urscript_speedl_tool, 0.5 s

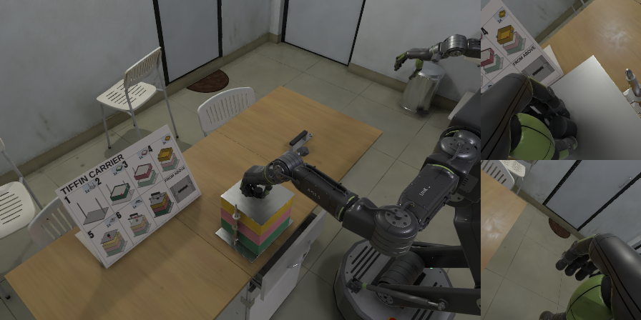R 712 791 1373, -14 98 16, -69 -21 69, 55, tips 15 12 124, 21 81 126, 4 82 125, -13 82 121, -28 84 110. L 71 863 751, 2 100 0, 74 -1 -67, 21, tips 15 -29 124, 21 -65 126, 3 -65 125, -12 -60 121, -28 -61 109. Base. Camera 1058, 1 69 72, 100 -1 0

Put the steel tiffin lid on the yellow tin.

speedl(in_tool([-0.001, -0.001, -0.001, 0.00, 0.00, 0.00]), a=5) # right
rq_move(109) # right
set_thumb([0.000, 0.000, 0.000]) # right
set_index([0.000, 0.000, 0.000]) # right
set_middle([0.000, 0.000, 0.000]) # right
set_ring([0.000, 0.000, 0.000]) # right
set_little([0.000, 0.000, 0.000]) # right
speedl(in_tool([-0.005, -0.008, -0.001, 0.01, 0.00, 0.13]), a=5) # left
rq_move(240) # left
set_thumb([0.000, 0.000, 0.000]) # left
set_index([0.000, 0.000, 0.000]) # left
set_middle([0.000, 0.000, 0.000]) # left
set_ring([0.000, 0.000, 0.000]) # left
set_little([0.000, 0.000, 0.000]) # left
set_base([0.000, 0.000, 0.000])
